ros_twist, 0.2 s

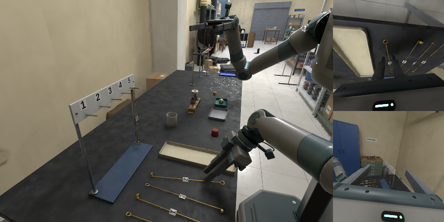R 600 -102 501, 47 88 -7, 88 -48 -1, 128. L 517 320 39, 55 8 -83, -14 99 0, 24. Camera 530 814 528, 24 -86 -44, -97 -26 -1

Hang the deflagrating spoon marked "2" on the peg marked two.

right_twist: {linear: {x: 0.000, y: 0.000, z: 0.000}, angular: {x: 0.00, y: 0.00, z: 0.00}}
right_gripper: {position: 0.128}
left_twist: {linear: {x: 0.018, y: 0.001, z: -0.051}, angular: {x: 0.00, y: 0.00, z: 0.00}}
left_gripper: {position: 0.024}
